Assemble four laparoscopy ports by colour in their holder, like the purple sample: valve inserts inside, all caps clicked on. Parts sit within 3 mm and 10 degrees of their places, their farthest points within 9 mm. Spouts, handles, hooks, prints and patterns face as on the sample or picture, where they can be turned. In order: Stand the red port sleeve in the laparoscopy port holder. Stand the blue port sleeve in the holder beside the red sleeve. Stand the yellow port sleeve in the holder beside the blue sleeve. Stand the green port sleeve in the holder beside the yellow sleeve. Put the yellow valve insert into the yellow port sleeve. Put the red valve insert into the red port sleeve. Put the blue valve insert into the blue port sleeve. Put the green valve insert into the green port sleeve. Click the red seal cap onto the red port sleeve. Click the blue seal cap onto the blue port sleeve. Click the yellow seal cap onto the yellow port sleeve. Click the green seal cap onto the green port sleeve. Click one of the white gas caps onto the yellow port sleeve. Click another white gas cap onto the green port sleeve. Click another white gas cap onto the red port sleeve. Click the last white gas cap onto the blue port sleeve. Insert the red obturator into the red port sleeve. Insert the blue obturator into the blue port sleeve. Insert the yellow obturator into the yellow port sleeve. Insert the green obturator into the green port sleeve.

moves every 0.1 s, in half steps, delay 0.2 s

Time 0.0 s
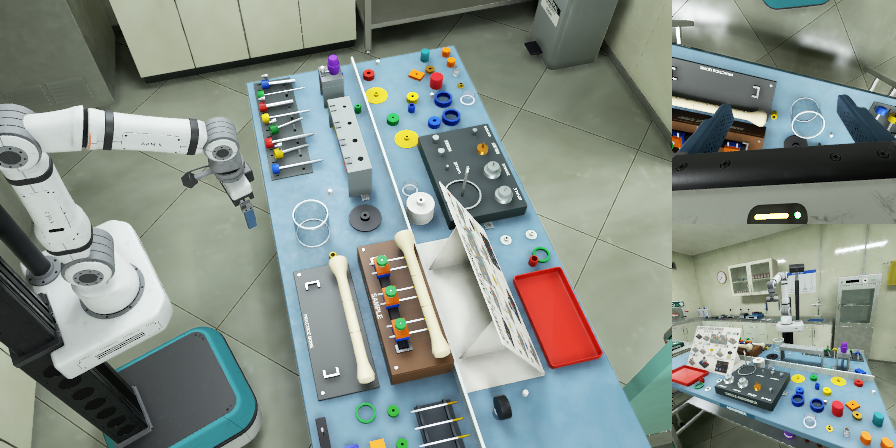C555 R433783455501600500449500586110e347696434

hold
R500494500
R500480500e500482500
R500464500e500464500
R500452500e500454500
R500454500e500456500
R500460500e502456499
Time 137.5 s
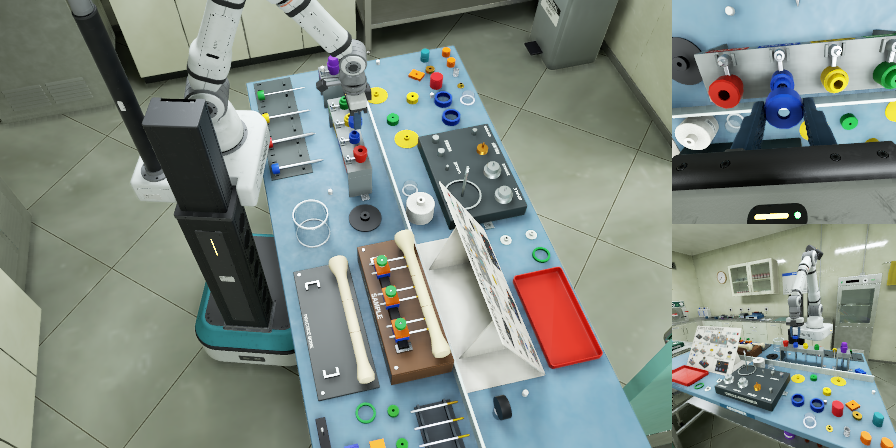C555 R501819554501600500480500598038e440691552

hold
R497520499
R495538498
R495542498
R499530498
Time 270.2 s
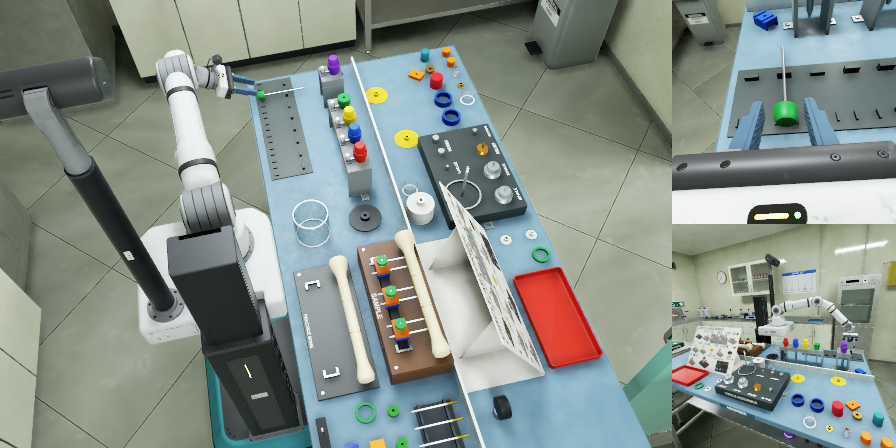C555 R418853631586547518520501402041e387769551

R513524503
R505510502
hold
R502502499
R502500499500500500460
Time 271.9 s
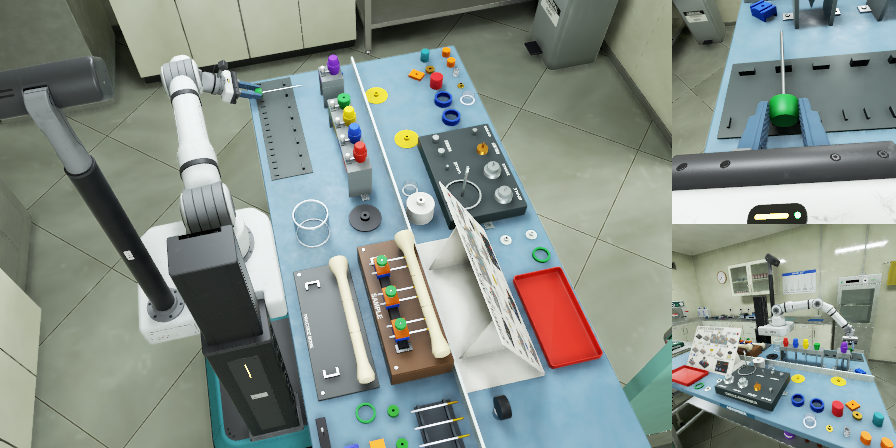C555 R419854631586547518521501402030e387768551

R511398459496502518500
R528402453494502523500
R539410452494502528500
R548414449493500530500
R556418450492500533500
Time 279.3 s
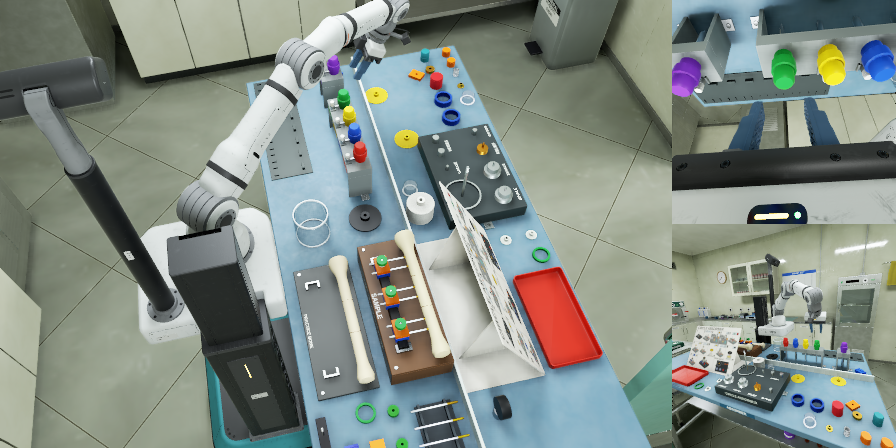C555 R501803591454588491520501402042e470739525

hold
hold
hold
hold
hold
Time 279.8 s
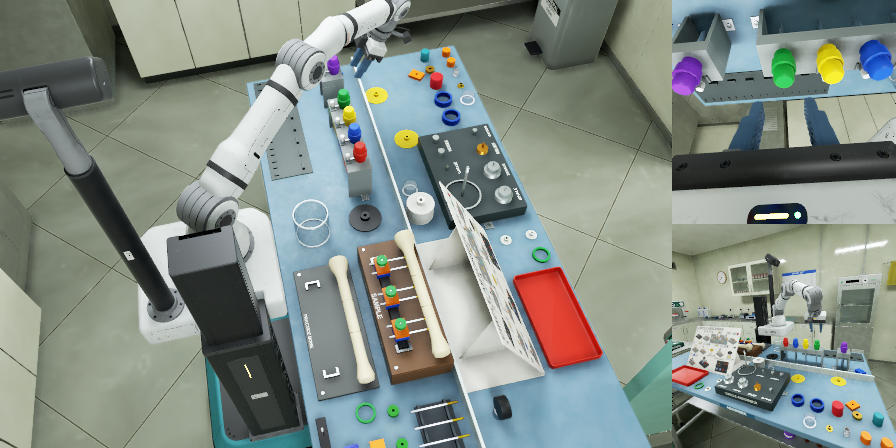C555 R502803591454588491520501402042e470740525

hold
hold
hold
hold
hold
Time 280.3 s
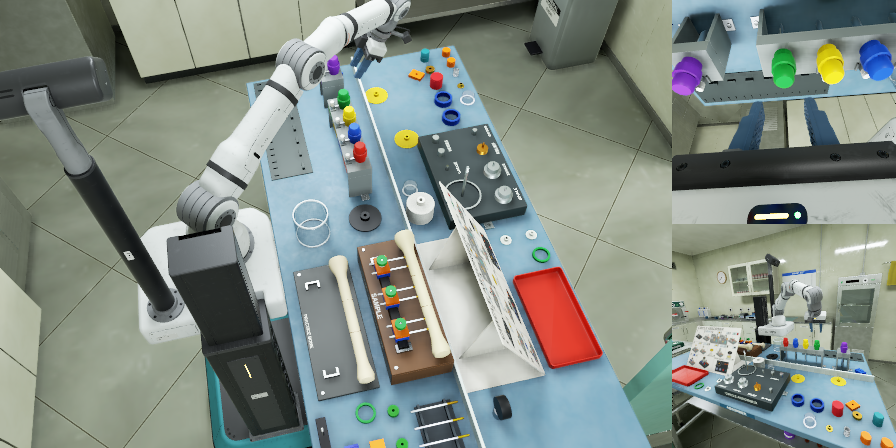C555 R502804591454588491520501402042e470740525

done
